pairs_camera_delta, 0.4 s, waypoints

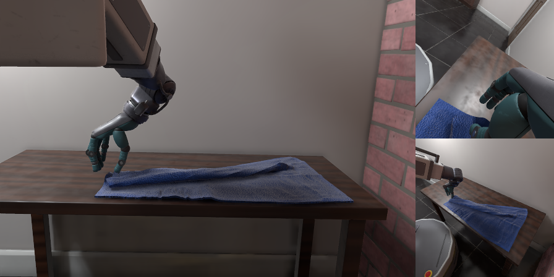R -242 68 820, -6 99 12, -100 -6 5, 35, tips 15 23 122, 21 73 123, 4 73 123, -13 73 120, -27 74 108. Camera 310, 3 -97 -23

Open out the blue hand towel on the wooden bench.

position x=+0 y=+19 z=-3 rotation rx=+0.4 ry=+0.1 rz=-0.5 grip=+1 thumb thumb_x=+0 thumb_y=+0 thumb_z=+0 index index_x=+0 index_y=+1 index_z=+0 middle middle_x=+0 middle_y=+0 middle_z=+0 ring ring_x=+0 ring_y=+0 ring_z=+0 little little_x=-1 little_y=+1 little_z=+0
